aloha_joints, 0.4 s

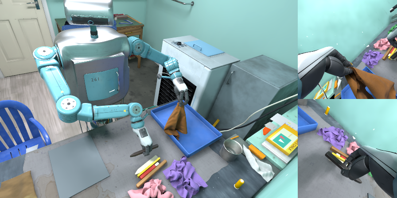R joints 79 2 -93 78 32 -79 88, 551 52 66, 5 0 -100, 100 -5 5, 11, tips 15 33 123, 22 59 125, 4 59 124. L joints 16 60 -2 136 38 -65 37, 487 302 233, 41 -6 -91, -90 13 -41, 0, tips 13 -41 124, 22 -51 126, 4 -53 124. Torso joints 298. Base. Camera 945 -253 814, -62 46 -64, 53 84 9
[0.278, 1.053, -0.027, 2.379, 0.667, -1.143, 0.638, 0.00, 0.013, -0.041, 0.124, 0.022, -0.051, 0.126, 0.004, -0.053, 0.124, 1.375, 0.029, -1.620, 1.364, 0.560, -1.379, 1.529, 0.11, 0.015, 0.033, 0.123, 0.022, 0.059, 0.125, 0.004, 0.059, 0.124, 0.298, 0.000, 0.000, 0.000]

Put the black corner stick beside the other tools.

[0.279, 1.054, -0.025, 2.380, 0.670, -1.144, 0.638, 0.00, 0.019, -0.068, 0.112, 0.018, -0.030, 0.116, 0.005, -0.049, 0.121, 1.385, 0.022, -1.597, 1.100, 0.649, -1.065, 1.205, 0.00, 0.017, 0.048, 0.119, 0.021, 0.048, 0.121, 0.004, 0.055, 0.123, 0.298, 0.000, 0.000, 0.000]
